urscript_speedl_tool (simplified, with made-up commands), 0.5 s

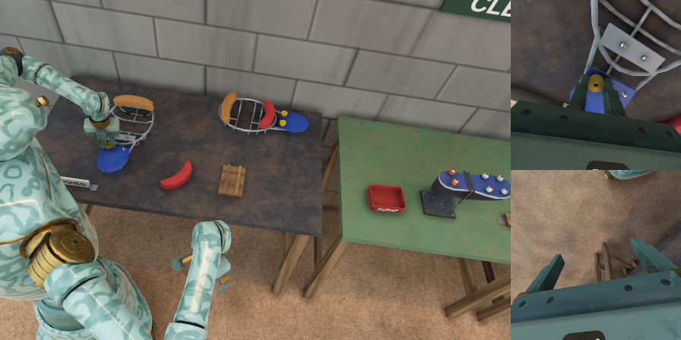R -16 1012 382, -1 100 0, -63 0 78, 110. L -428 1137 899, -1 100 -1, 99 1 15, 24. Base. Camera 1218, 9 81 58, 99 -11 0

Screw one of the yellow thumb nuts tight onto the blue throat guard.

right: speedl(in_tool([0.000, 0.000, 0.000, 0.00, 0.00, 0.00]), a=5)
right: rq_move(0)
left: speedl(in_tool([0.000, -0.001, 0.000, -0.02, -0.01, 2.04]), a=5)
left: rq_move(252)
set_base([0.000, 0.000, 0.000])
